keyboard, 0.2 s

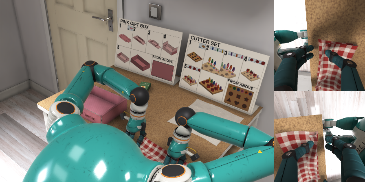R 134 857 805, -14 98 -15, -67 -20 -71, 30, tips 0 -24 146, 12 23 146, -12 23 146. L -10 860 951, -9 99 -9, 67 13 73, 30, tips 0 24 146, 12 -23 147, -12 -24 146. Base. Camera 897, 0 53 85, 100 0 0

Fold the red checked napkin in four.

R> d6 r1 w6 i1 l1 x6 thumb 0 3 0 index 0 -2 0 middle 0 -2 0 L> d5 r2 w5 x2 thumb 0 -1 0 index 0 2 0 middle 0 2 1
